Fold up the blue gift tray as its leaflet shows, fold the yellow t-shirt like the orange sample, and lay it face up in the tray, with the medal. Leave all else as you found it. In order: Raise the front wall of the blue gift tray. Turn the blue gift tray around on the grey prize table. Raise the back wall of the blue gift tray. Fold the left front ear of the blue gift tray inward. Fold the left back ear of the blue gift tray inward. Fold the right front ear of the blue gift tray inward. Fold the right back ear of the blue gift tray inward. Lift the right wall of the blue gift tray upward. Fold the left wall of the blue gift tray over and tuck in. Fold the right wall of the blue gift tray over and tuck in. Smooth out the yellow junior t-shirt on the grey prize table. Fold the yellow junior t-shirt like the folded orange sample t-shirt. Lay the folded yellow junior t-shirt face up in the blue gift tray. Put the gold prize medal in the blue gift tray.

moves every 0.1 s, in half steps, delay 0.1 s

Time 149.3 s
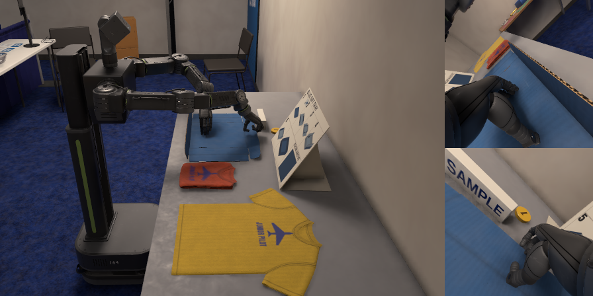C528 R536698671492600500600508503020t513517590i514562592m505537562r492534556l482533550e458640621 L476698682501600497497503600081t514509602i518411604m504411605r489410602l476412586e440641769

hold
hold
hold
Lm493512502
Lt500498500
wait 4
Lm495511503
hold
Lm496511503
hold
hold
Lt499498500m497511503
hold
hold
hold
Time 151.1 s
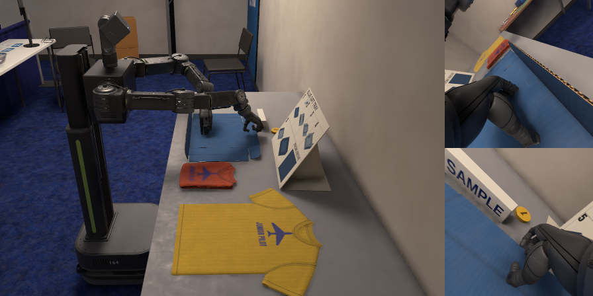C528 R536698671492600500600508503020t513517590i514562591m505537562r492534556l482533550e459640621 L476699682501600497497503600081t514509602i518411604m503411605r489410602l476412586e440641769

hold
hold
Lt498498501
Lm497510504
hold
hold
L500526503m497510503
hold
Lt497498500
hold
Lm497509502
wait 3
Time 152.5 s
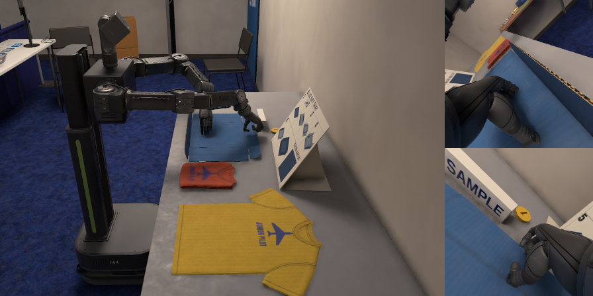C528 R536698671492600500600508503020t513517590i514562591m505537562r492534556l482533550e459640621 L476698682501600497496503600081t514509603i518411604m503411605r489410602l476412586e440641769

Lt496498500
hold
Ri502480489 Lm498509502
R490498502
R493494502i499493497 Lt496497500
R498492499i497511506 Lm498509503
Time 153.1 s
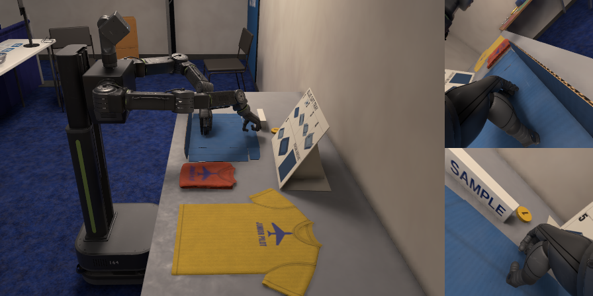C528 R535698671492600500600508504011t513517590i517545583m505537562r492534556l482533550e459640621 L476699682501600498496503600081t513509602i518411604m503410605r489410602l476412586e440641769

R497492500i497515507 L503526503
R493490499i497513506 Lm499509503
R491490498
R490490497
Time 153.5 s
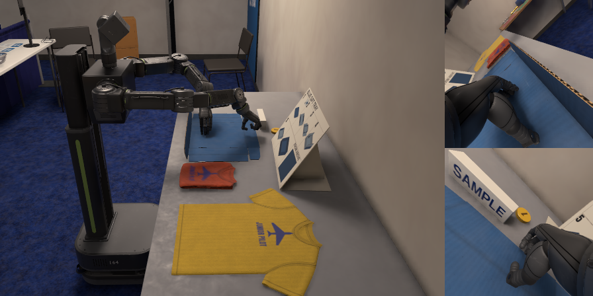C528 R534696672492600500600508504018t513517590i514558590m505537563r492534556l482533550e459639620 L476699682501600498496502600081t513508602i518411604m503410605r489410602l476412586e440641769

R487490497i500501500 Lt496498500
R486490498i500501500
R484490497
R484490497
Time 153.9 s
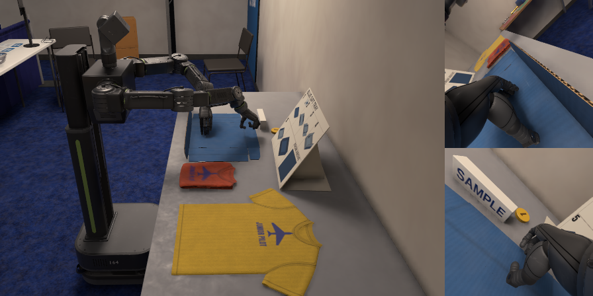C528 R531694671493600500600508504020t513517590i514562591m505537563r492534556l482533550e459636616 L476699682501600497496503600081t514509602i518411604m503410605r489410602l476412586e441641769

R483490499
R483490499
R483492499
R488494498
